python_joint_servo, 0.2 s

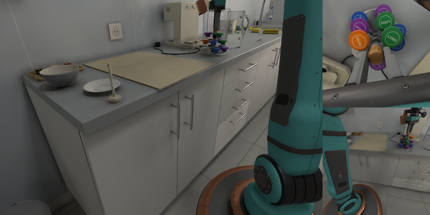R joints 47 9 85 0 86 -82, 532 -509 999, 0 0 -100, -58 82 0, 28. Camera 109 511 1085, 55 -69 -47, -79 -61 -3
arm.servo_j([0.824, 0.162, 1.480, 0.000, 1.497, -1.437])
arm.gripper.move(0.028)

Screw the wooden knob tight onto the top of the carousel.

arm.servo_j([0.824, 0.163, 1.479, 0.000, 1.498, -0.828])
arm.gripper.move(0.025)
